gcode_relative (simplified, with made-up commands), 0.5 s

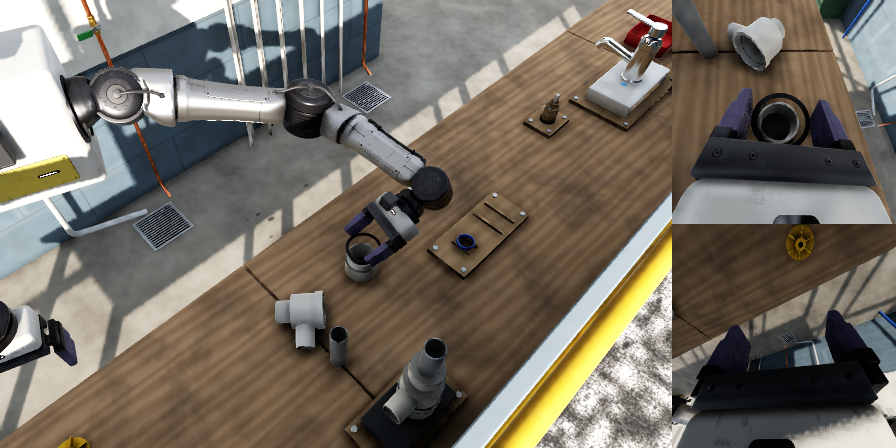R 518 7 233, 0 0 -100, 0 -100 0, 94. L 448 569 93, 5 -88 -47, -100 -5 0, 71. Base. Camera 934 282 901, -55 26 -80, 43 90 0

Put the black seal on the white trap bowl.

T2 G91 G1 X0.8 Y-4.1 Z-24.3 A0.5 B-0.2 C0.0 S60.9
